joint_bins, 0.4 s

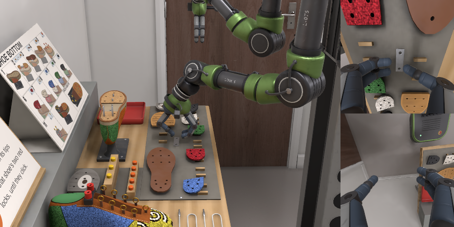R joints 41 -5 132 -30 -98 -142, 306 -491 244, 0 0 -100, 3 100 0, 84, tips 0 -51 145, 12 50 147, -12 50 146. L joints -43 -4 93 -26 -59 -135, 401 -29 22, -2 0 -100, 99 -12 -2, 22, tips 0 20 130, 12 -19 131, -12 -19 131. Torso joints 780. Base. Camera 424 1307 710, 0 -91 -41, -100 0 -1

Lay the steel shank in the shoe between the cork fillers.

128 128 128 128 128 128 170 128 128 128 128 128 128 128 128 128 128 128 127 126 128 132 45 128 128 128 128 128 128 128 128 128 128 128 128 128
